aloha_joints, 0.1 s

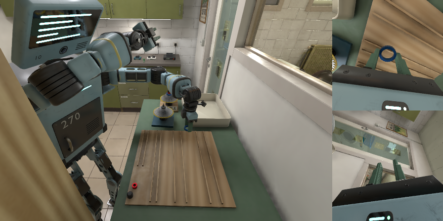R joints 130 -12 -82 73 108 -8 67, 322 356 579, 3 100 2, -54 0 84, 29. L joints 96 40 -86 77 -94 91 73, 553 286 124, 1 1 -100, 59 -80 0, 43. Torso joints 507. Base. Camera 715 -392 688, -34 76 -55, 91 41 1
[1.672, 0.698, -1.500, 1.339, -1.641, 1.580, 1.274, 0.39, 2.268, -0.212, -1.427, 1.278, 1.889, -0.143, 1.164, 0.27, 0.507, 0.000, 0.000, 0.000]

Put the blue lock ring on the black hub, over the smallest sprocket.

[1.759, 0.793, -1.495, 1.461, -1.577, 1.660, 1.607, 0.31, 2.273, -0.213, -1.429, 1.278, 1.889, -0.142, 1.167, 0.27, 0.507, 0.000, 0.000, 0.000]
